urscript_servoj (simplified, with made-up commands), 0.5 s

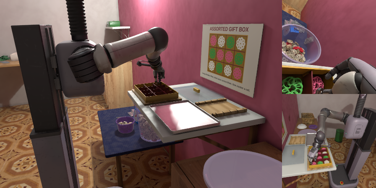R joints 106 -8 67 82 80 41 -127, 448 259 46, -1 0 -100, 66 75 0, 14, tips 13 21 105, 12 58 105, 6 36 62, -8 34 56. Torso joints 701. Base. Camera 102 -879 382, 20 93 -32, 97 -22 -4
servoj([1.8579, -0.1425, 1.1768, 1.4398, 1.3924, 0.7184, -2.2082])
rq_move(212)
set_thumb([0.013, 0.021, 0.105])
set_index([0.012, 0.058, 0.105])
set_middle([0.006, 0.036, 0.062])
set_ring([-0.008, 0.034, 0.056])
set_torso([0.701])
set_base([0.000, 0.000, 0.0000])

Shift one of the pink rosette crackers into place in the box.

servoj([1.8244, -0.1567, 1.1442, 1.4210, 1.3515, 0.6894, -2.1837])
set_index([0.013, 0.058, 0.105])
set_middle([0.005, 0.037, 0.063])
set_base([0.000, 0.000, -0.0002])
